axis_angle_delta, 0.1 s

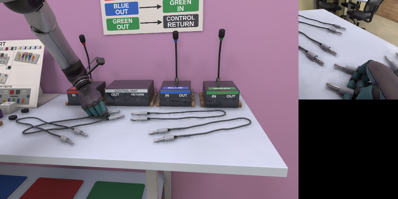R 631 -112 -4, 25 -36 -90, -83 -56 0, 1, tips 18 34 106, 18 57 107, 6 44 70, -10 40 61, -21 40 55. Base. Camera -102 -515 328, 90 30 -32, 30 -95 -5

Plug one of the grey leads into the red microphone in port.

position: 0.0 0.0 -0.1; gripper: 0.0; thumb: 0.0 0.7 -0.3; index: 0.1 -0.8 -0.3; middle: 0.0 0.0 -0.3; ring: 0.0 0.0 -0.3; little: 0.0 0.0 -0.2
